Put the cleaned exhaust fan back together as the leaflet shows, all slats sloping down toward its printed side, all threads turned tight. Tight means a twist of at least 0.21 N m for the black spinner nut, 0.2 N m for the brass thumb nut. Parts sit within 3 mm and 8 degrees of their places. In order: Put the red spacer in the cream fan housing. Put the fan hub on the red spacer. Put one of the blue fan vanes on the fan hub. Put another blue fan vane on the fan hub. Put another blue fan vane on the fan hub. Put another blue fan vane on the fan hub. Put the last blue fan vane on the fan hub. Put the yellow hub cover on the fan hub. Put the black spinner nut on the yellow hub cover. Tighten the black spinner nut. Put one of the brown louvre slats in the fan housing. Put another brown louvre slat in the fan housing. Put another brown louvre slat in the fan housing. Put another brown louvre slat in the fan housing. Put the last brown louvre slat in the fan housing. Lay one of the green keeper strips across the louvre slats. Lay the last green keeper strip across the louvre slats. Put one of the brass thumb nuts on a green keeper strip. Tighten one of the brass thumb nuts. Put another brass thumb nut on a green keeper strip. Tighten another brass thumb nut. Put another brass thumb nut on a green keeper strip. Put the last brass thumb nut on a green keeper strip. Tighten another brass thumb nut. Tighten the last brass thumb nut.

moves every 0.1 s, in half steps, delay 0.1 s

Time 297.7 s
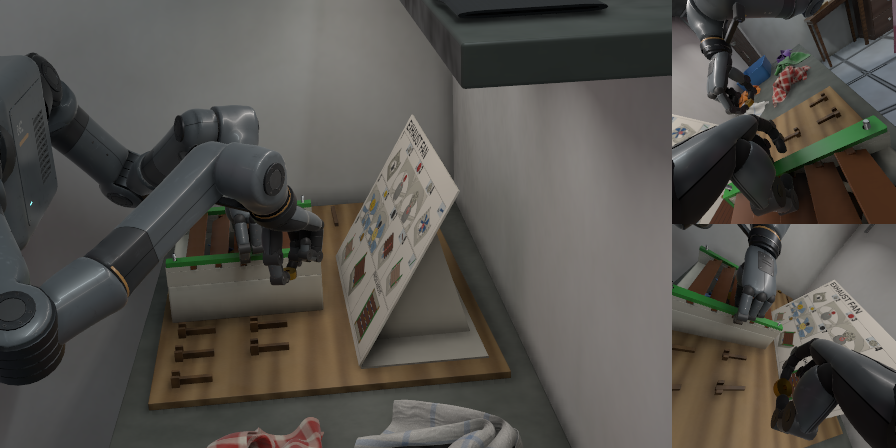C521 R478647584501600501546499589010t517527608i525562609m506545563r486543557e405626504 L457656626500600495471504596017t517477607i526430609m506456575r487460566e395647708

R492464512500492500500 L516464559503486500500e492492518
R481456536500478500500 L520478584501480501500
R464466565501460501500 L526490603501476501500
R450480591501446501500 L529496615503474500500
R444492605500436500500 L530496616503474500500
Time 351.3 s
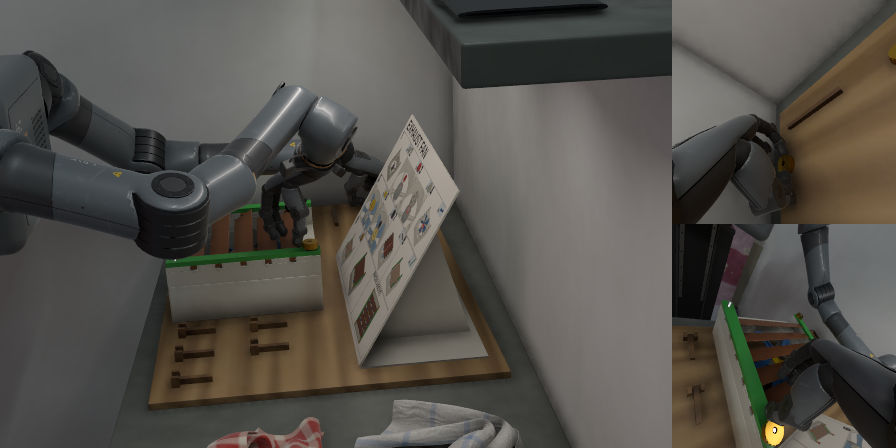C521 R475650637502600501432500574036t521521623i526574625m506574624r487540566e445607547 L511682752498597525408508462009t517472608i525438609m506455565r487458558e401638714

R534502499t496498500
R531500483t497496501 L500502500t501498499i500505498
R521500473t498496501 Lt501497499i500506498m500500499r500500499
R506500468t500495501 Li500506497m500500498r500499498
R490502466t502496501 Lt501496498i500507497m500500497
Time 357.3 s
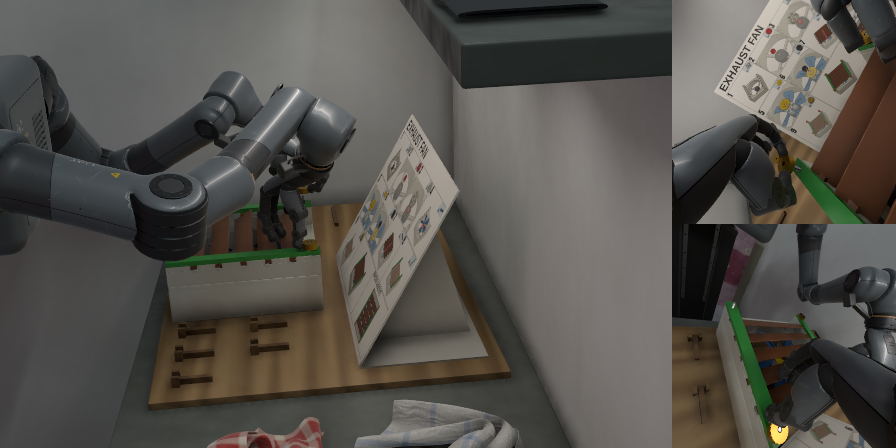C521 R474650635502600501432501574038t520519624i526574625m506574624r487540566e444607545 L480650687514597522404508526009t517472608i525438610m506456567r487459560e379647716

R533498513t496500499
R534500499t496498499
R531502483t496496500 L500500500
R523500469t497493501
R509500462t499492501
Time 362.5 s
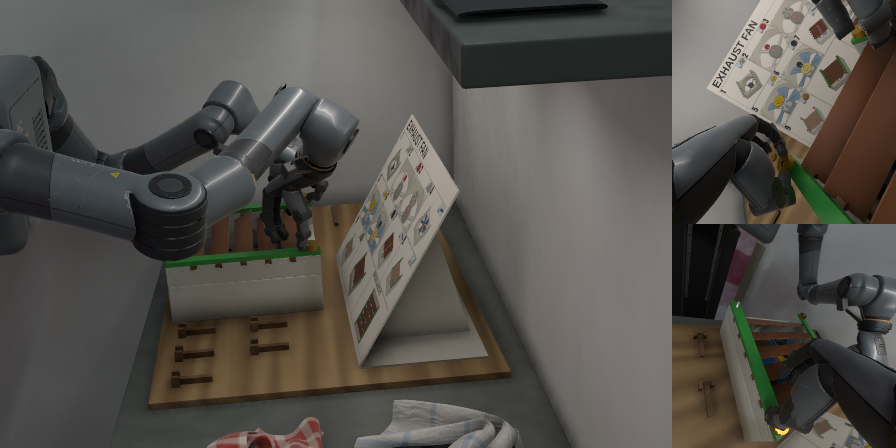C521 R475650633502600501432501573041t520516624i526574625m506574624r487540566e444607544 L479654686514597522404508526009t516472607i525438609m506455564r486458557e376648716

R525500531t495506500
R536502519t494502500
R538500506t495499500
R533498486t498497500
R523498469t500497500
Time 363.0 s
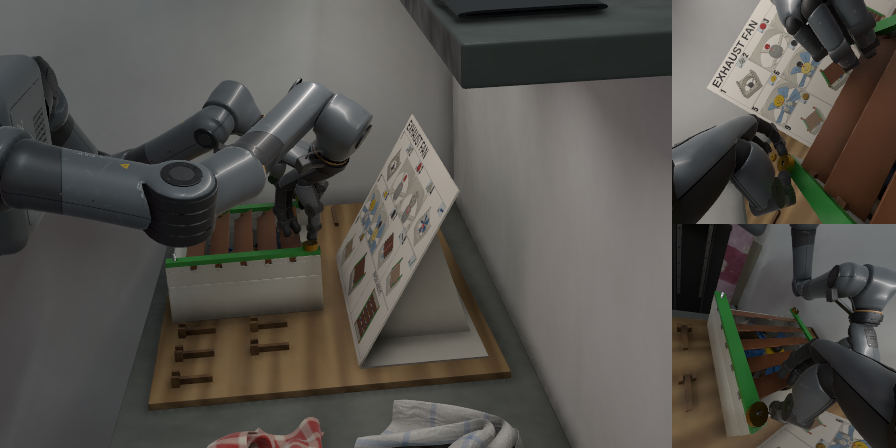C521 R481650639502600501432501573034t516523624i526574625m506574624r487540566e446606553 L479654686514597521404508526008t516472607i525438609m506455564r486458557e376648716

R506498459t501497500
R491500460t501498500
R488500475t501499500
hold
hold
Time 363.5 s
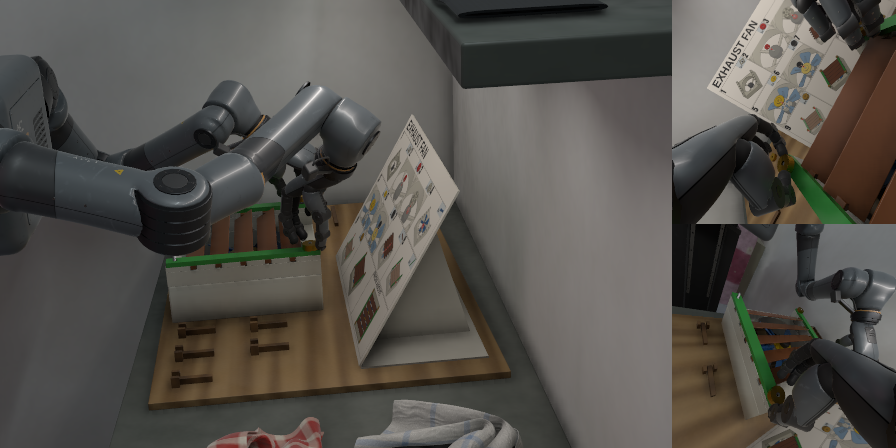C521 R483650630502600501432501573037t516520624i526574625m506574624r487540566e445606547 L479654686514597522404508526009t516472607i525438609m506455564r486458557e376648716

hold
hold
hold
hold
R503496494507500507500t500506500i499494500m500495500 Lt501498499i500504498
R508494490514502512500t500510500m500490500 Lt499500500i500501500
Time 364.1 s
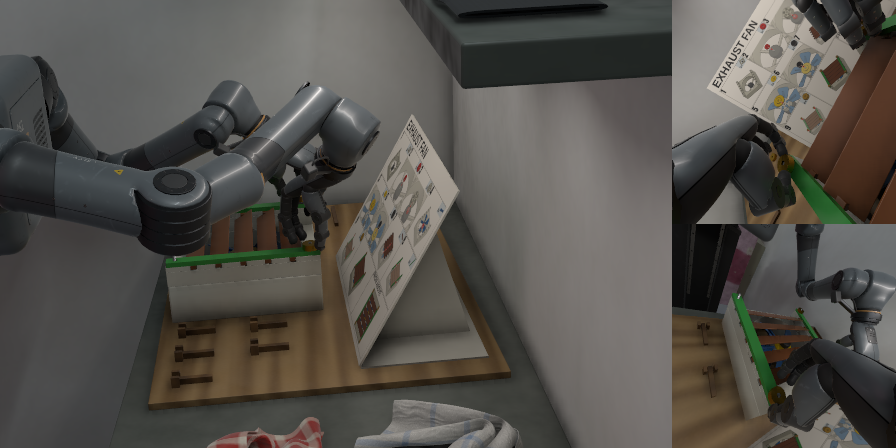C521 R483650630501600502431500573037t517520624i526573625m506574624r487540566e445606547 L479654686514597521404508526009t516472607i525438609m506455564r486458557e376648716

R508496490514502512500t500505500i499494500m500495500 Lt500501500i500499500
R505498493512500510500t500504500i499494500m500495500 Lt500502500i500499500
Rt500502499i500498499m500499499 L499498501t500503500i500498499
R500504500t501514496i499493498m500493498r500500498 L500496500t500503500i500498500
R499508501t500502500i500499500m500498500r500500501 L500492500t501508500i501490499m500501504r500501504
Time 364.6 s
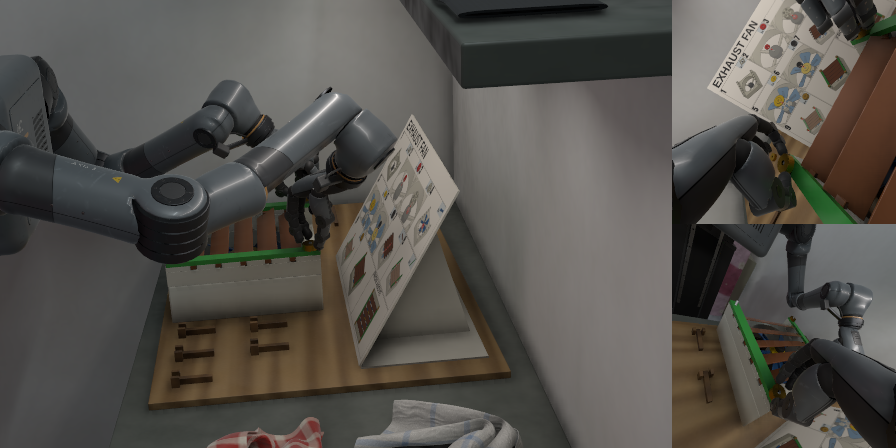C521 R484649629493599511433487573020t517528623i525565624m506565624r487540566e444609546 L479654687514597522404508526013t516474607i526435609m506455564r486458557e376648716

R499510501t501504499i500497500m500499500r500500499 L500486500t501510501i501488499m500500506r500501505
R499510501r500500499 L506472503499500501500t501507501i501491500m500500506r500501505
R499510501t501506499i500497499m500499500r500500498 L515464508497500503500t500503500i500497500m500500506r500501505
Rt500507499i500496499r500500498 L539476519494500503500m500500505r500501505
R500508500499504501500t500508498m500498499 L562498530491502505500t501497499i500503500m500500504
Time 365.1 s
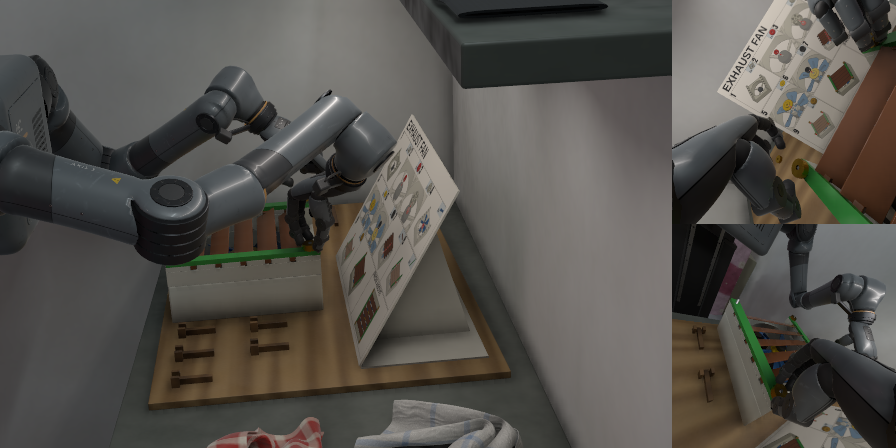C521 R484650629493599512433487573017t517529623i525563624m506563624r487540565e444609546 L481647688513597520404507526027t517484608i527424609m506456572r487459564e380647717

R500508500499528501500e490502466 L583520541490502507500i500502500
R499506501500556500500t501510498i500495499m500497499r500500499e479506432 L591536547488502508500t501492499i500506499m500500498r500500499
R499506501500576500500 L595542548487502506500t500499500i500502500m500500501r500500501
R499506501500586500500t502511497i499494498m500496499r500501498 L598544549487502506500t500495499i500506498m500500498r500500498
R499506501500588500500t502512497i499493498m500495499 L598546549488504508500t499503501i500498501m500500501r500500501
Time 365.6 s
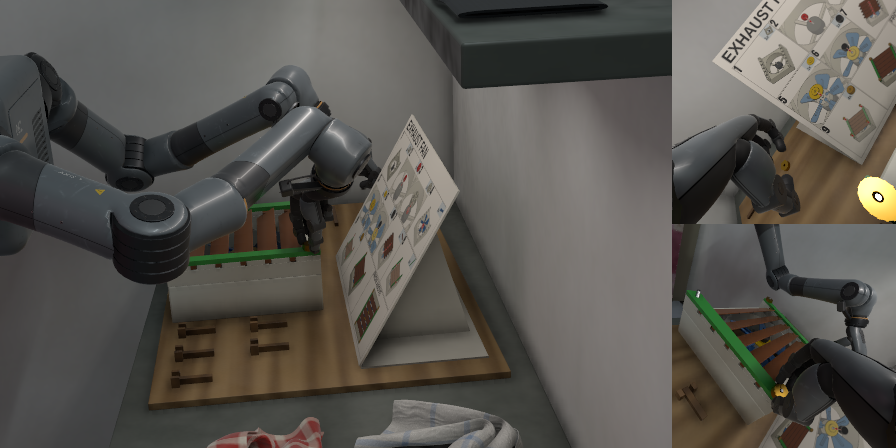C521 R484650628498599513470487595016t516530623i525564624m506563624r487541563e440610534 L504655698506599509404503527020t518479607i526429608m506456574r487460566e395642715

R499506501500588500500t502513496i499492498m500495498 L598552549488504508500m500500501
R500506503500582500500 L583564541488502505500
R500506503501570499500t502515496i499491498m500494498r500500499 L564574531493500504500t500501500
R500504503501542499500t503516495i499491497 L536572519
Rt503518494m500494498 L515556508
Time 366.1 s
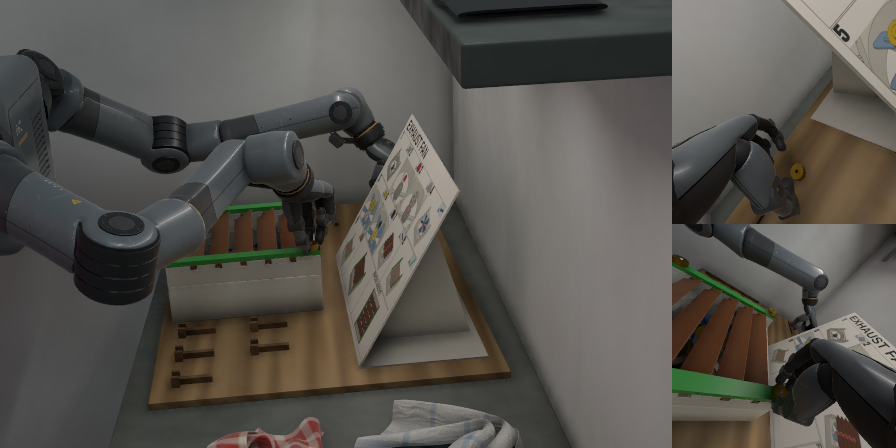C521 R483650629507599511539487591015t516530623i525562624m506562623r487541561e432611521 L525670709499600499404499530023t517481608i526427609m506456575r487460567e414631708

L504534502500500497500
Rt503520493i499491497r500500499
L500502503500500500500
Rt504522493i499490497m500493497 L501502501
hold
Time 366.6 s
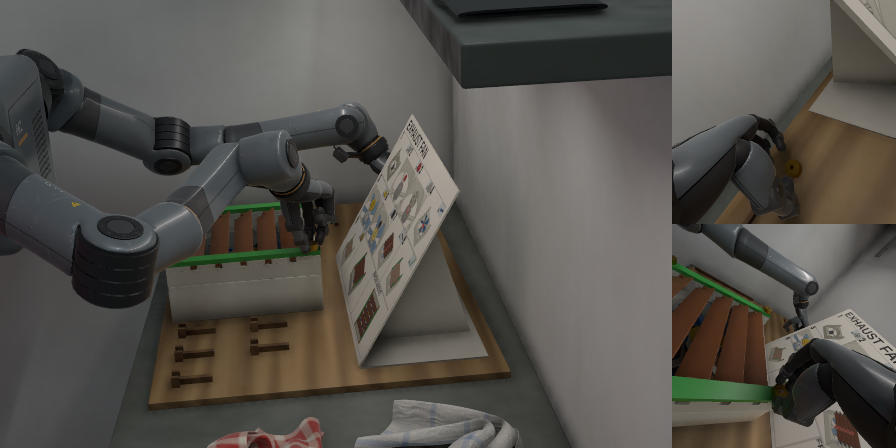C521 R483650629508599511542487590015t516530623i525562624m506562623r487541560e432612520 L526676709500600499405500530022t517481608i526427609m506456575r487460567e416631706

Rt504524491i499489496m500492496r500500499
hold
Rt504525491i499487496m500491497
Rt504526490r500501499
Rt505527489i499487495m500491496
hold
Rt505529488i499486495m500490495
L501502501
Rt505531487i499485495m500489495r500500499
hold
Rt506532486i499484494m500488495
Rt506533485i499483493m500488494
hold
Rt503518494i499491497m500493497
R501504501t500499500i500500501m500499500
R501500501i500501500m500501500
R501496501500496500500t500499500i500502500m500502500 L501502501
R503494500500474500500t500499500i500502500m500503500
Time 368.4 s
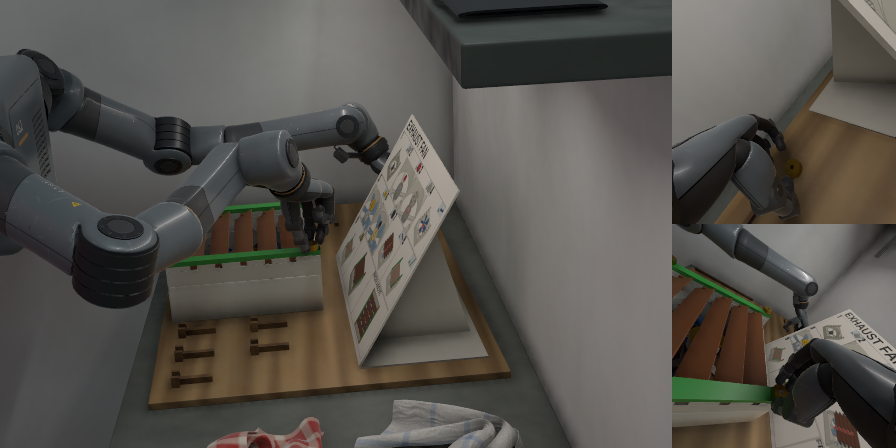C521 R484650629508599511542487590017t516528623i525563625m506562624r487542557e432611520 L526676709500600500404500530022t517481608i526427609m506456575r487460567e416631706

R503494497499442501500i500502500
R503494497499420501500m500501500
R503494500501410501500
R503496503503404500500t501502500m500500501r500498509
R500496503501402501500t501503500i500499500
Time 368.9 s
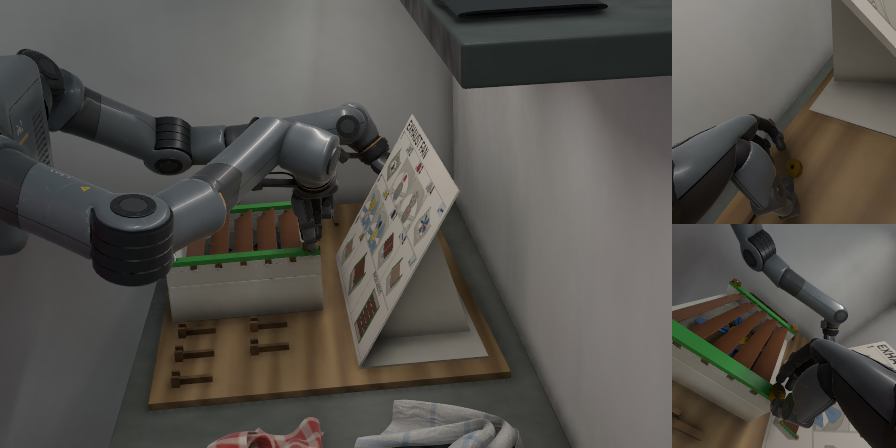C521 R484649628501599512489488599021t516527623i525565624m506564624r487542557e437607527 L526676709500600500404500530022t517481608i526427609m506456575r487460567e416631706

R500498503501408501500t501511498i500495499m500496499r500499506 L500500500
R500500503501440501500t500500501i500499500m500499500r500500503
R499504501499476501500t500504499i500498499m500498499r500500501
R499508499r500500499
R499512499t500499500i500500501m500499501r500500501
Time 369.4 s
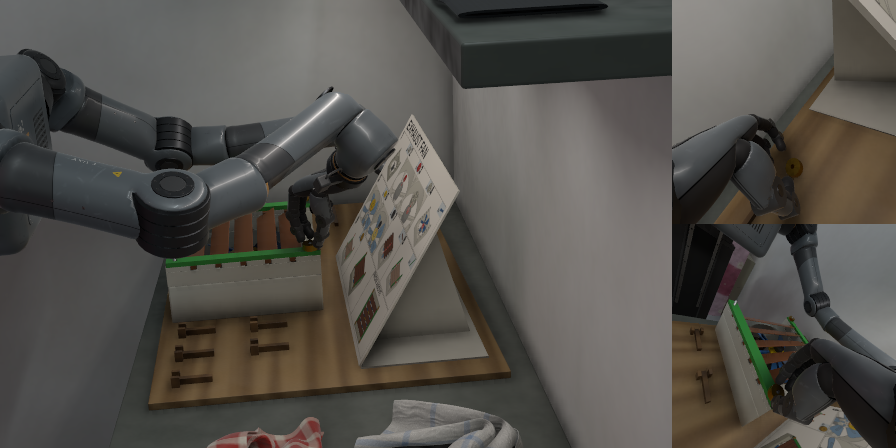C521 R484649629492599512433486573015t517531623i525563624m506562624r487540566e445607546 L526677709499600499404500530022t517481608i526427609m506456575r487460567e416631706

R497512500i500503501m500497501r500500501
R497512500
R500510500t501507498i500497499m500499499r500500499
R500506497500504500500t501510498r500500498
R499502499500526500500t501511498i500495499m500497498r500500497
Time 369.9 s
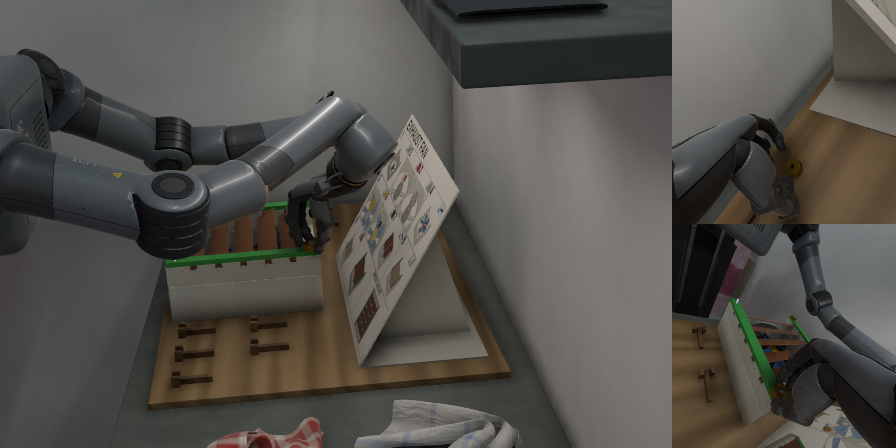C521 R484651629492599511433487573018t516529623i525565625m506561625r487540567e445608546 L526677709500600499404500530022t517481608i526427609m506456575r487460567e416631706

R497500500500554500500i500495499r500500497
R497500500499574499500t502511497i500494498m500495498
R497502500499584499500t502512497r500501498e464494413
R497502500500586500500t502513496i499493498m500494498
R497502500500584500500
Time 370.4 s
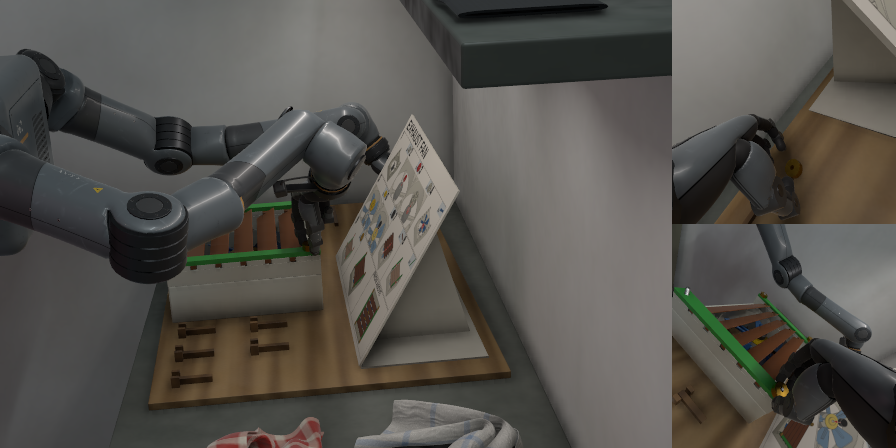C521 R484651628501599512486488598016t516531623i525565624m506562624r487541563e437608526 L526676709500600499405500530022t517481608i526427609m506456575r487460567e416631706

R499500501501578499500t502515495i499492498m500493497r500500499
R499500501501570499500
R500500503503546500500t503517495i499491498m500492497r500500499
R500498503
R500498503500504500500t504519494i499490498r500500499
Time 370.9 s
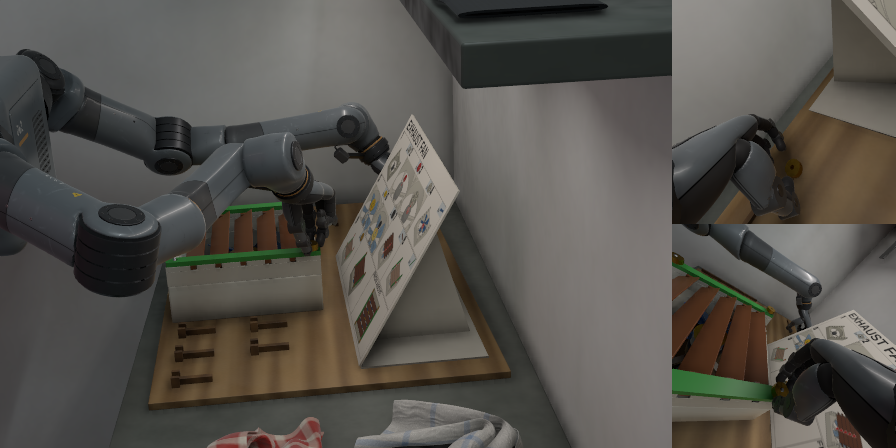C521 R484651628507599511542487590015t515531623i525564625m506561624r487541561e432609520 L526676709500600500405500530022t517481608i526427609m506456575r487460567e416631706

Rt504520493i499490497m500491496
Rt504522493r500500499
Rt503519494i499491497m500492496
Rt501508498i500496499m500497499
Rt500499500i500501500m500501500r500500501
R501494501500496500500t500499500
R501490501500490500500t500499500i500502500m500502500
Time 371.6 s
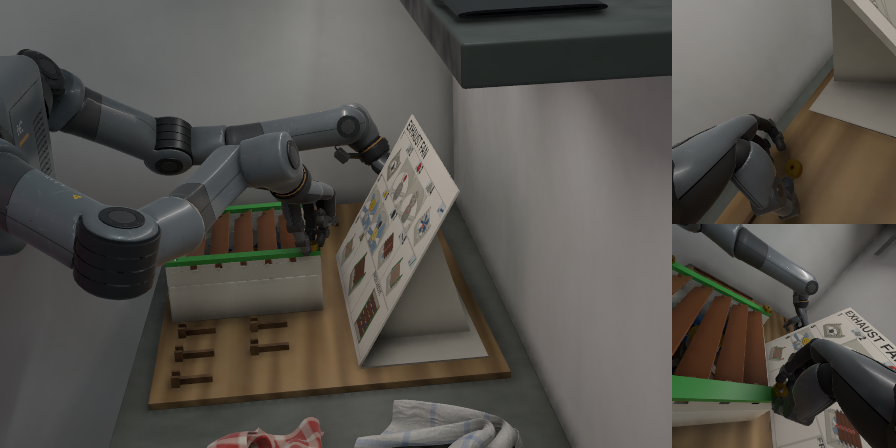C521 R484651629507599511542487590017t515529623i525564625m506561624r487541560e432609520 L526676709500600500405500530022t517481608i526427609m506456575r487460567e416631706

R501492499500468500500t500499500i500503500m500502500
R503494497500440500500
R504494499500420500500m500502500
R503496500500410500500t501500500m500502500r500499502
R501496501501406501500t502503500i500496500m500499500r500499506
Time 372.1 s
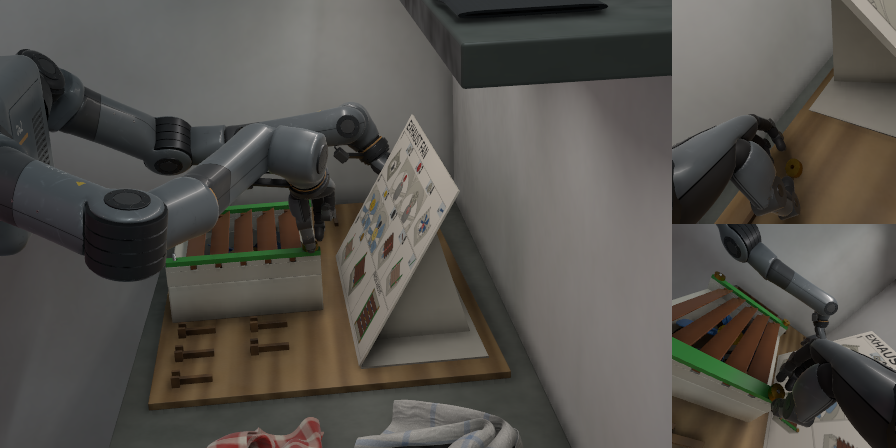C521 R484649628503599512503487599022t515527624i525567625m506564624r487541561e436604524 L526676709500600500404500530022t517481608i526427609m506456575r487460567e416631706

R500498503501404501500t502504499i500497499r500499505
R500500500500412503500t502511497i500495498m500495498r500500501
R499502499499444501500t500502500i500498500m500499500r500500501
R499504501t500504499i500498500m500499499r500500499
R499510499497496500500t500503499i500498500m500499500r500500498
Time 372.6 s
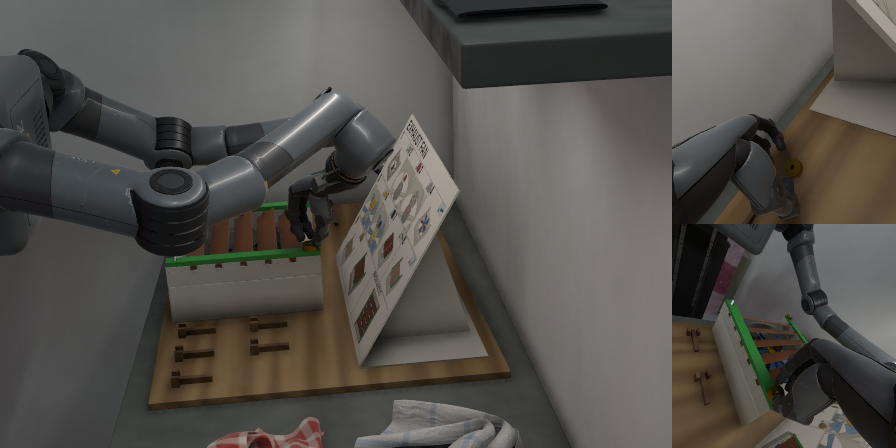C521 R484649629493599512434486574012t518533622i525563624m506561623r487540565e445606545 L526677709499600500404500530022t517481608i526427609m506456575r487460567e416631706

R497514497t500506498i500497499r500500497
R499516501499500501500t500505499m500498500
R499516501t500502500i500499500m500499500r500501499
hold
R497516500499506501500
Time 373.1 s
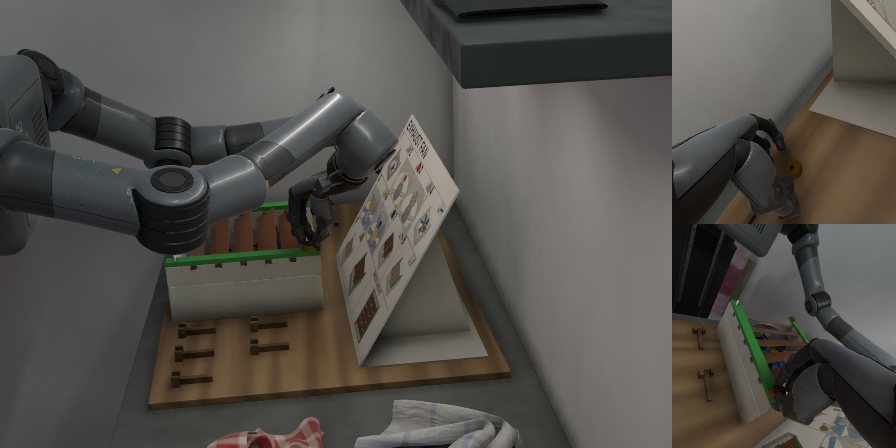C521 R484649628493599512432487572010t517534622i525561624m506561624r487540563e445606546 L526676709500600500405500530022t517481608i526427609m506456575r487460567e416631706

R497516500499530501500
R496514501499556501500
R496514501499574501500e468504418
R497516500497586500500
R499516501499588501500
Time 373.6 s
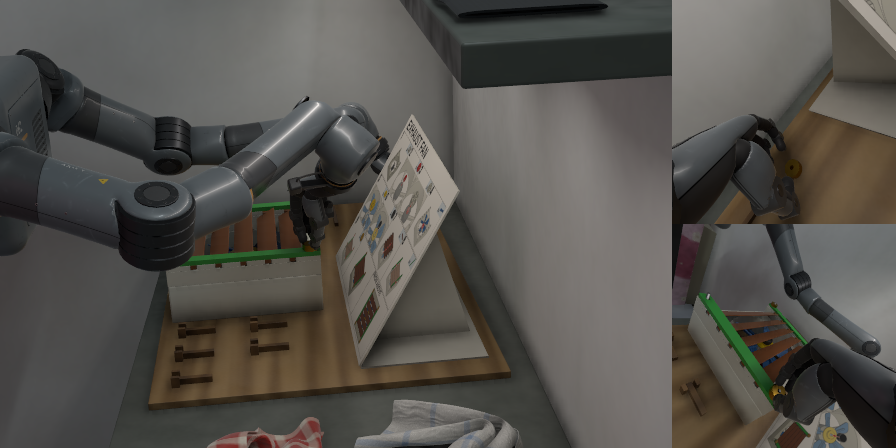C521 R484649628497599513462487592010t516534622i525561624m506561624r487541563e441606534 L526676709500600500405500530022t517481608i526427609m506456575r487460567e416631706

R499516501500586500500
R499516501500580500500
R498516504501570501500
R500514503501544501500
R501514504501518501500
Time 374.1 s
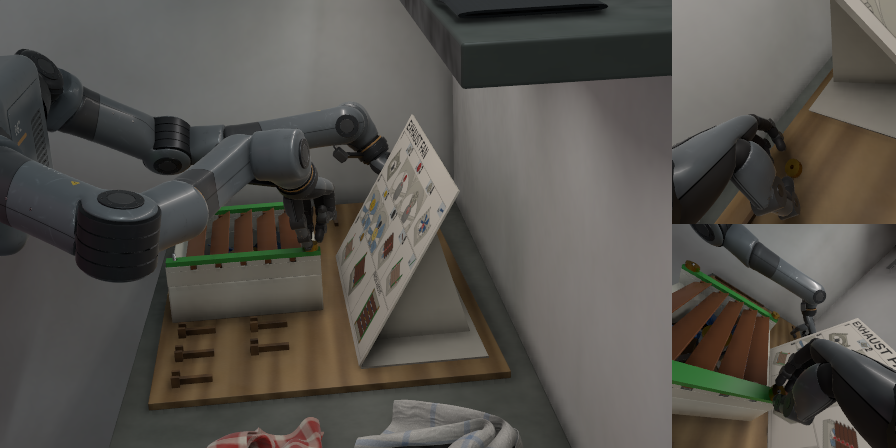C521 R484649628507599511535487593010t516533622i525560623m506561624r487541563e434604520 L526676709500600500405500530022t517481608i526427609m506456575r487460567e416631706

hold
hold
R501514501r500500501
R501512499500500500500t502501500i500503501m500501500
R501508499500496500500t501498501i500505501m500504501r500499503
R503504500499488501500t501495501i501506501m500505501r500499503
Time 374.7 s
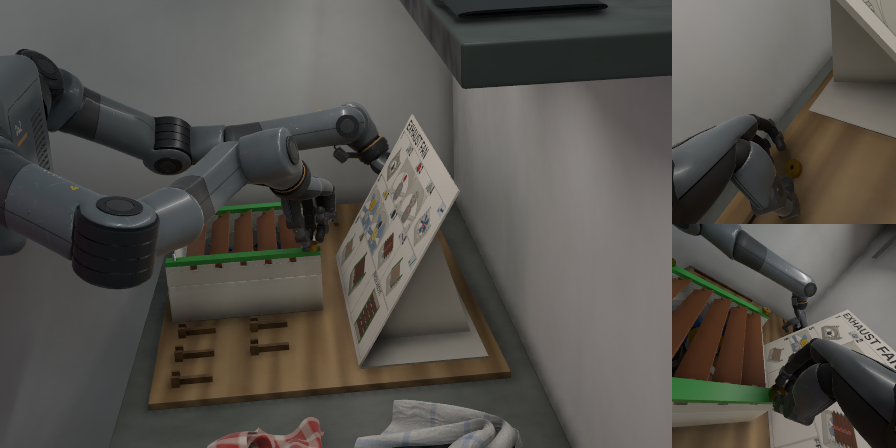C521 R484649628508599511541486590011t516533622i525560624m506561624r487541564e433605519 L526676709500600500405500530022t517481608i526427609m506456575r487460567e416631706

R503504500499464501500t501494501i501506501
R504500499500438500500t500495500
R504496499500422500500t500497500m500501500
R503496500500412500500t500499500
R500496503501406501500t500504500i500497500m500498500
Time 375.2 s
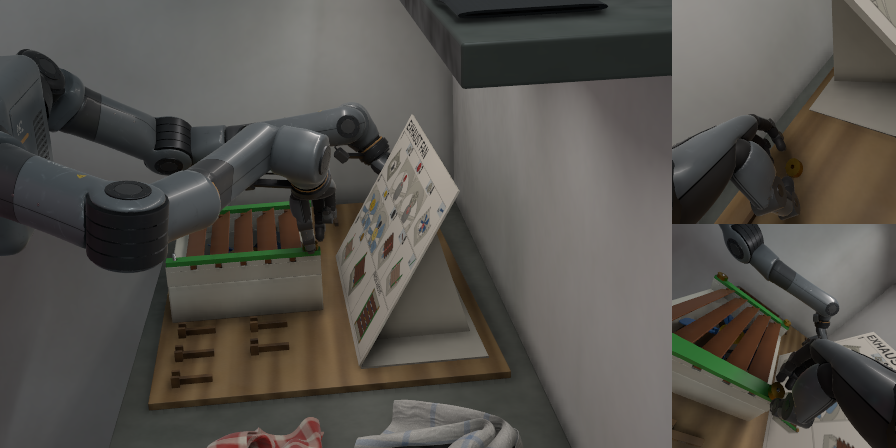C521 R485649628503599512501488599023t517526623i525567625m506566625r487540566e437602523 L526676709500600500404500530022t517481608i526427609m506456575r487460567e416631706

R500498503501404501500t500505499i500497499m500497499
R501500501501412501500t501515496i499492498m500493497r500500498
R500504500499446501500t500501500i500499500m500499500r500500501
R499506499t500503500i500498500m500498500r500500499
R497510497t500501500r500500498
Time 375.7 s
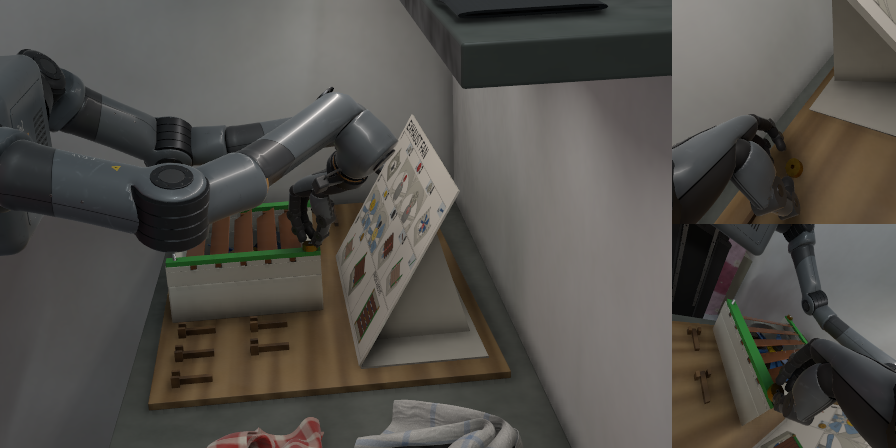C521 R485649629493599512433486573009t517535621i525561624m506561623r487540566e445604545 L526677710499600499404500530022t517481608i526427609m506456575r487460567e416631706

R497516497t500504499i500497499m500497499r500500497
R499518499t501504499i500497499m500497499r500500497
Rt502505499i500496499m500496499r500501498
R500518500t502505499
R499518499499508501500t502506499i500496499m500495498
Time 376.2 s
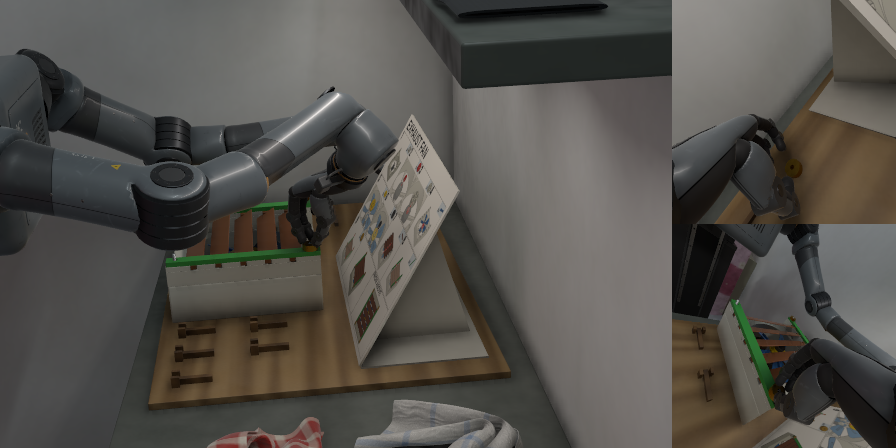C521 R484649629493599512432487572008t516536621i525560624m506561624r487541562e445604546 L526676709500600500405500530022t517481608i526427609m506456575r487460567e416631706

R499518499499532501500t502507498
R497518497499558501500t502508498i500495499m500495498r500500499e476508430
R497518497499576501500t502509498m500494498e467500414
R497520497499586501500t502509497i500494498m500494497
R499520499499586501500t502509497m500494497
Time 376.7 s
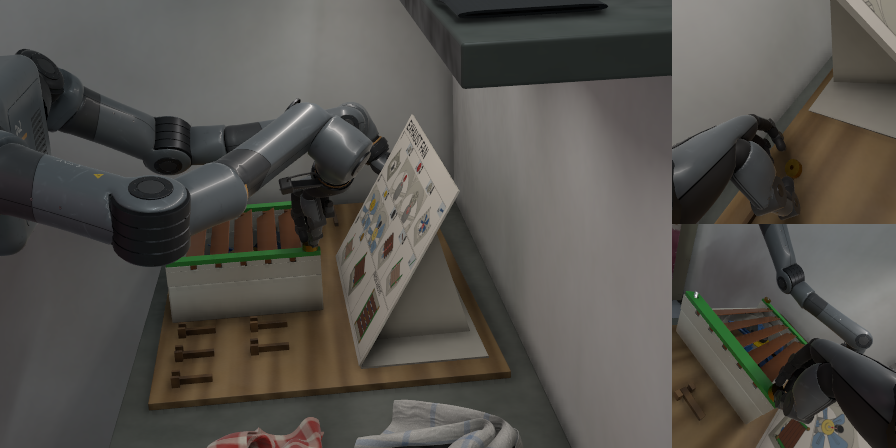C521 R484649628499599513471487595006t517538621i525560624m506561624r487541561e441604533 L526676709500600500405500530022t517481608i526427609m506456575r487460567e416631706

R497520500499584501500t501510497i499493498m500493497r500500499
R497520500499578501500t501511497
R499518501501568501500t502512496m500492497
R499518501501544501500t502513495i499492497m500492496
R500518503501518501500t502514495r500501499
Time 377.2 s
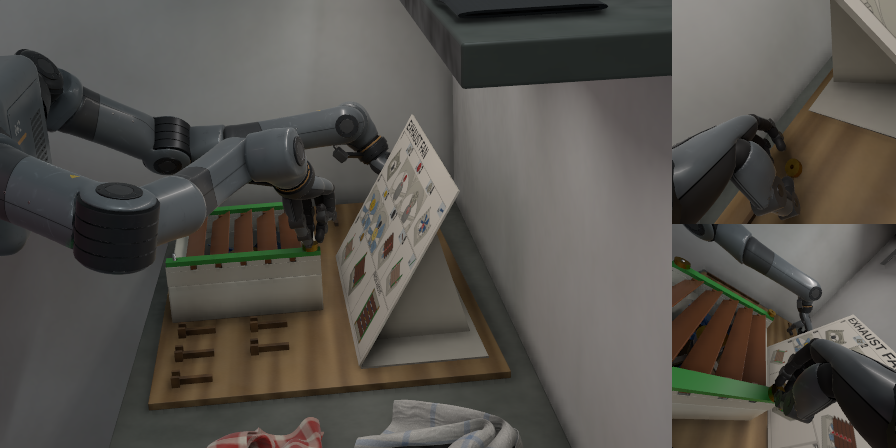C521 R484649628508599511540487591005t517538621i525560624m506560624r487541560e434602519 L526676709500600500405500530022t517481608i526427609m506456575r487460567e416631706

R501518501t503515494i499491497m500491495
Rt503516493
Rt503517493
R501512501501502501500t502511496i500494498m500494497r500499501
R500508500503500500500t501500500i500501500m500500499r500499504
R500504500503494500500t500491502i501506500m500506500r500498507
R501500501501484499500t500488503i501507501m500507501r500500506
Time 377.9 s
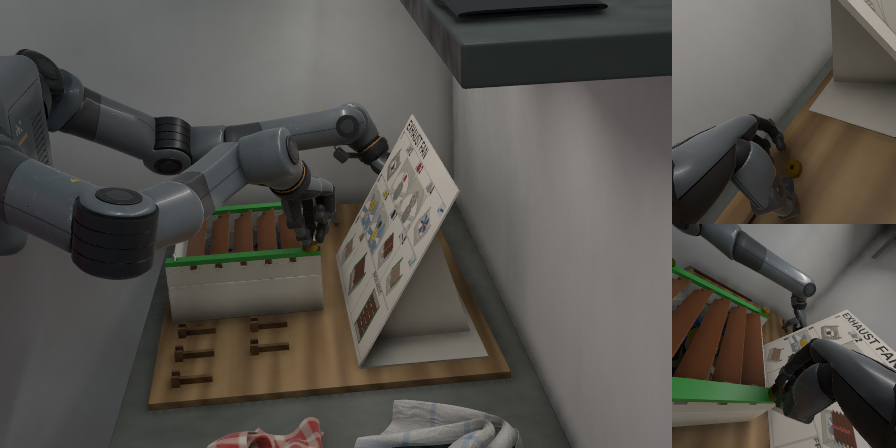C521 R484649628508599512541486590005t517538621i525560624m506560624r487541561e433602519 L526676709500600500405500530022t517481608i526427609m506456575r487460567e416631706

R503500500500462500500t500487503i501507501m500506501r500500504
R502502496499440501500t500489503i500501501m500500501r500500501
R501502499501432501500i500499500
R501502501503434500500t500501500
R499504501503456500500t500504499
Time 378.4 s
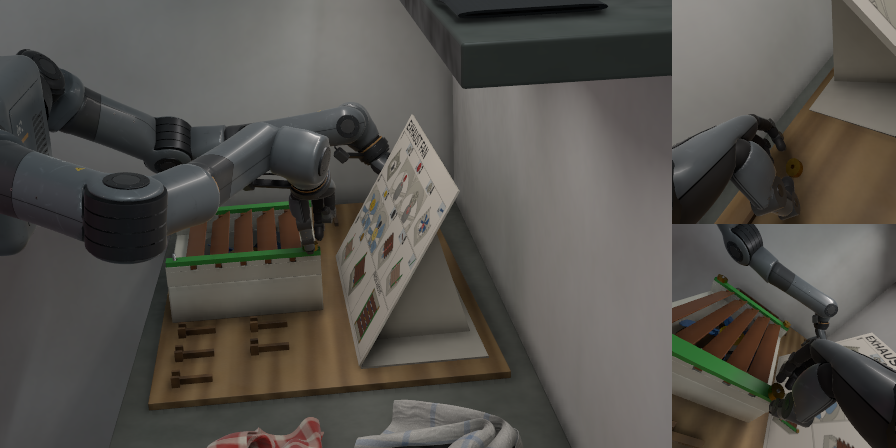C521 R484649628502599514503486599024t517525624i525566625m506565625r487540567e437599523 L526676709500600500404500530022t517481608i526427609m506456575r487460567e416631706

R497508500500482500500
R499510499
R499510499m500498500
R500508500t500505500m500494500
Rm500499499
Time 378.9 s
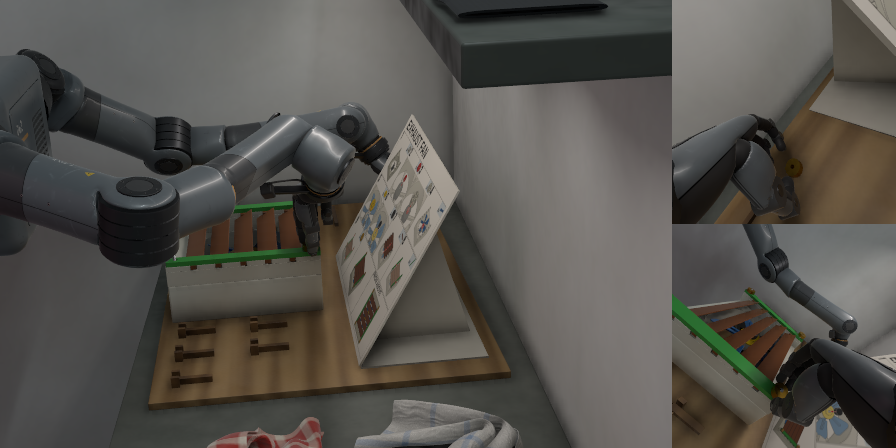C521 R484651628499599515483485597020t517528624i525566625m506564625r487540567e439602527 L526676709500600500404500530022t517481608i526427609m506456575r487460567e416631706

Rt500501500i500499500m500498499
Rt501515495i499492498m500492496r500500498
Rt503528489i499485495m500484493r500500497
Rt504534484i498481493m500481491
Rt503529487i499484494m500485492r500500497
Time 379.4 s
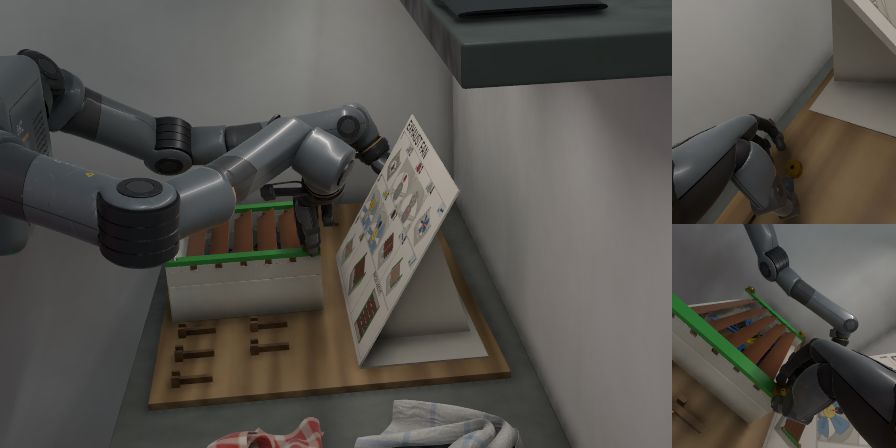C521 R484651628499599515483485597015t517532623i525565624m506562624r487540564e438602527 L526676709500600499405500530022t517481608i526427609m506456575r487460567e416631706

Rt502523491i499487496m500488495r500500497
R499500501500514500500t503526489i499485495m500486494
R499500501500532500500t503530487i499483494m500485493r500500497
R499500499500542500500t504533485i499482494m500484492
R500500500500546500500t504528488i499484495m500486493r500501497
R501500501501532499500t505523491i499487496m500487494r500501497
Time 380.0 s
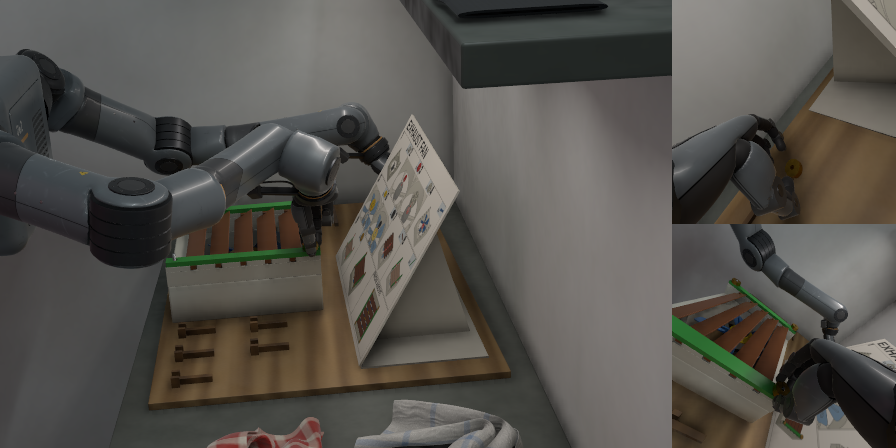C521 R484651628502599514503486599014t515532623i525564624m506562625r487540560e436600523 L526676709500600500405500530022t517481608i526427609m506456575r487460567e416631706

R503500500501514499500t507527489i499487495m500485493
R504500499t509531486i499486494m500483491r500501499
Rt509533485i499485494m500482491r500501499
Rt510533485
R504500499500514500500
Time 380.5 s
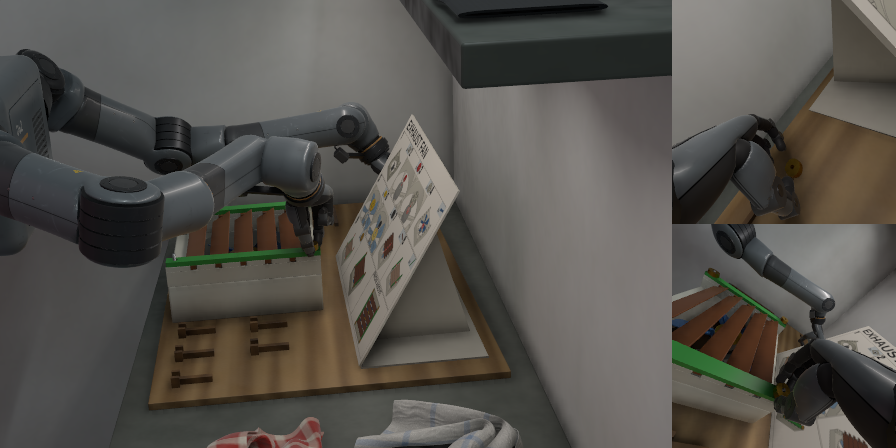C521 R483651629505599515517485597014t513532623i525562624m506563625r487542557e435599520 L526676709500600499404500530022t517481608i526427609m506456575r487460567e416631706

R504500499500530500500r500501500
R504500499499538501500
R504500499497540500500
R506500497499530499500t511534485m500479490
hold
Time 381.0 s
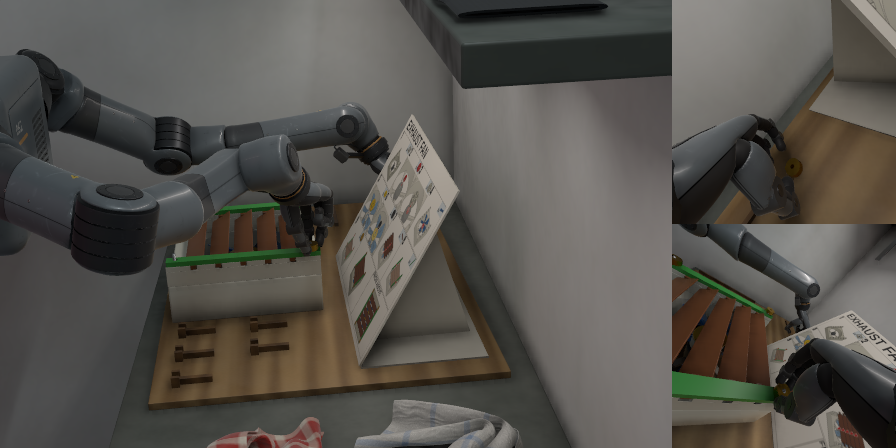C521 R483651629509599513543485589015t513531623i525561624m506565626r486543556e433602518 L526676709500600499404500530022t517481608i526427609m506456575r487460567e416631706

hold
R509500498499502501500t510530488i499488496m500480490
R509498498499500501500t505515495i500494498m500491496
R507494496500494500500t499500500i500501500m500501500
R507492496499486499500t500499500
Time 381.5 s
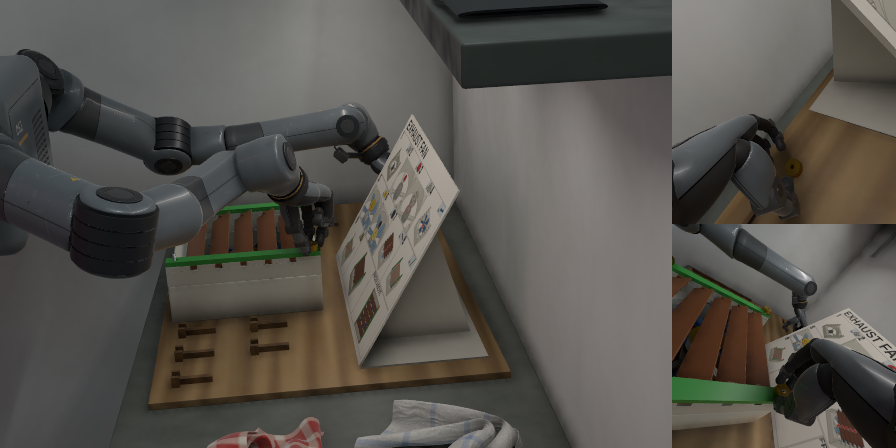C521 R483651629508599513542485589016t513531623i525562624m506565626r486543556e433602518 L526676709500600499404500530022t517481608i526427609m506456575r487460567e416631706

R507492496497466500500t500498500i500501500m500502500
R507494496499444501500t500499499i500501499m500503500
R506496497500430500500i500499499m500502500
R504498499500420500500
R500500500501424501500i500497499
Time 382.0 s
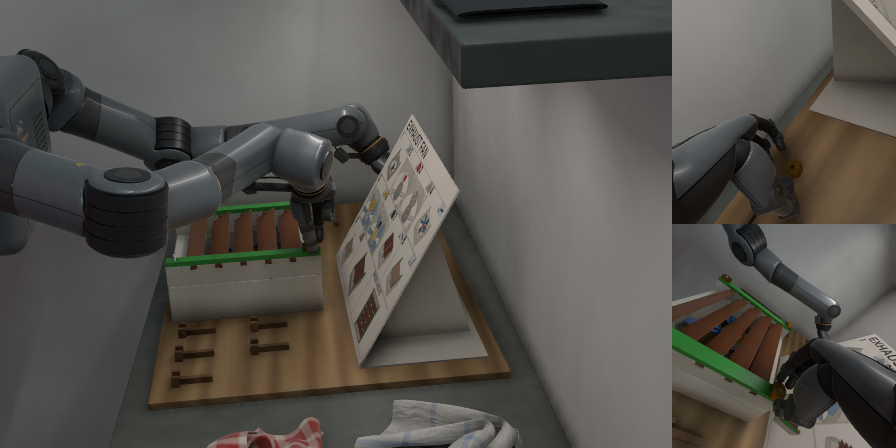C521 R484650628503599514499486599022t513529622i525566624m506568626r486543556e436597522 L526676709500600500405500530022t517481608i526427609m506456575r487460567e416631706

R499506501503454503500
R497508500t504501501i500503501m500493499r500497510
R499506499500498500500t504502501m500492498
Rm500493499
Rt501503500m500499499
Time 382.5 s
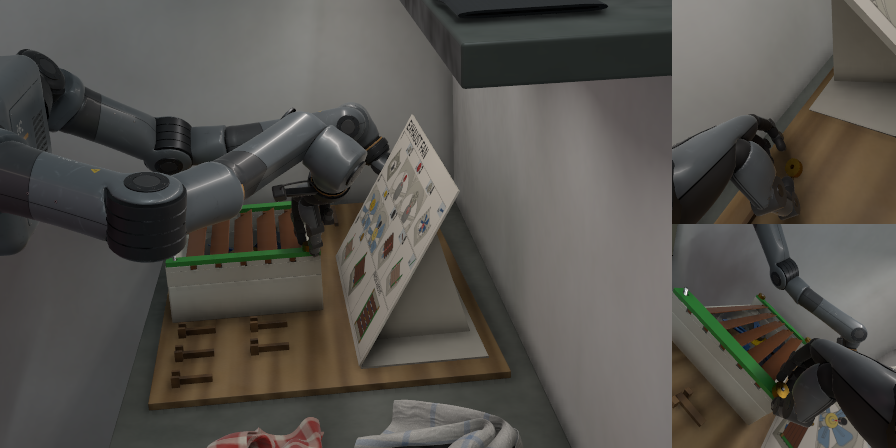C521 R484651628498599515471485594020t517529623i525569625m506563625r487540566e440602530 L526676709500600500404500530022t517481608i526427609m506456575r487460567e416631706

Rt501507498i500496499m500495498
Rt502520493i499489497m500488494r500500498
Rt503530487i499484495m500483492r500500497
Rt503523491i499489497m500486494
Rt503522492r500500497
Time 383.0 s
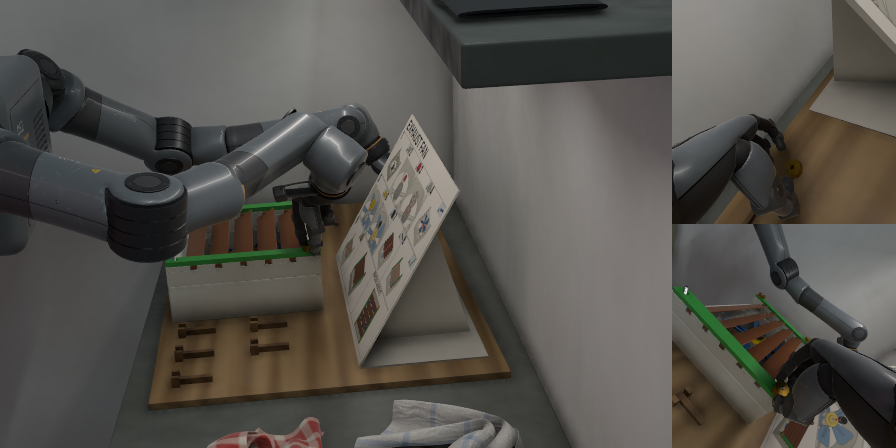C521 R484652628498599515471485595014t516533622i525566624m506561624r487540564e440602530 L526677709499600499405500530022t517481608i526427609m506456575r487460567e416631706

Rt503521492i499489497r500500497
R497498500500506500500
R497498500500524500500t503522492r500500497
R497500500500538500500t503523491
R499500499500546500500t505527489i499488496m500485493r500501497e483474464
